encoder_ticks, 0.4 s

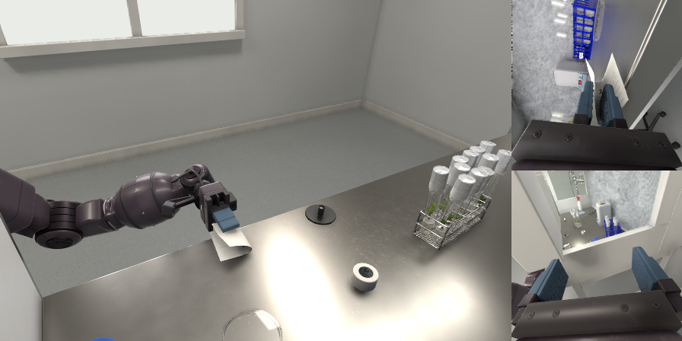R joints 94 22 -19 136 -130 74 24, 543 88 368, 30 95 -7, 95 -30 4, 94. L joints 17 29 84 87 -78 73 -159, 394 767 21, 100 0 -9, -9 1 -100, 14. Torso joints 80. Camera 871 557 487, -74 42 -53, 48 87 2
3116,2304,1835,3596,564,2885,2316,94,2245,2377,2998,3037,1165,2875,241,14,80

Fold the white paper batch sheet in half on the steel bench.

3123,2302,1833,3593,562,2887,2317,94,2235,2391,2993,3042,1166,2867,318,52,79
